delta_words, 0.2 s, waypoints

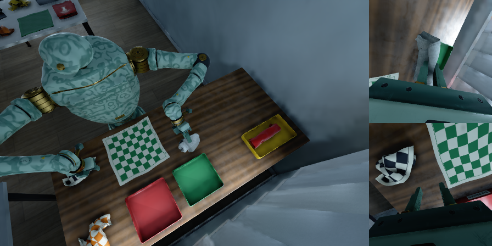R -467 856 135, 0 100 1, 94 -1 34, 44. L 18 848 293, 39 77 -51, 48 -64 -60, 13. Base. Camera 1005, 0 91 42, 100 0 0

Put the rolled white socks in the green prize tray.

R right 0 tipaway 0 close 1 L left 3 up 26 near 28 ccw 1 close 4 B500500500
